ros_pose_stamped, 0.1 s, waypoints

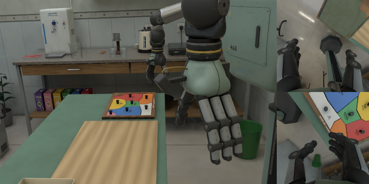R 207 -610 141, 1 2 -100, 67 -74 0, 32, tips 0 -26 145, 23 24 147, 0 24 147, -23 25 147. L 422 296 315, 0 0 -100, 14 -99 0, 126, tips 0 76 145, 23 -74 147, 0 -74 147, -23 -74 147. Base. Camera 650 734 570, -23 -92 -33, -97 26 -4
right_pose: {position: {x: 0.2070, y: -0.6100, z: 0.1412}, orientation: {x: -0.933, y: -0.359, z: -0.010, w: 0.005}}
right_gripper: {position: 0.0322}
right_thumb: {thumb_x: 0.0000, thumb_y: -0.0259, thumb_z: 0.1450}
right_index: {index_x: 0.0230, index_y: 0.0245, index_z: 0.1466}
right_middle: {middle_x: 0.0000, middle_y: 0.0240, middle_z: 0.1470}
right_ring: {ring_x: -0.0230, ring_y: 0.0246, ring_z: 0.1467}
left_pose: {position: {x: 0.4217, y: 0.2958, z: 0.3154}, orientation: {x: -0.998, y: -0.070, z: -0.001, w: 0.002}}
left_gripper: {position: 0.1261}
left_thumb: {thumb_x: 0.0000, thumb_y: 0.0757, thumb_z: 0.1449}
left_index: {index_x: 0.0230, index_y: -0.0740, index_z: 0.1466}
left_middle: {middle_x: 0.0000, middle_y: -0.0740, middle_z: 0.1466}
left_ring: {ring_x: -0.0230, ring_y: -0.0740, ring_z: 0.1466}
base: {forward: 0.0000, left: 0.0000, turn_left: 0.000}

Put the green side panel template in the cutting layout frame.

finished: true
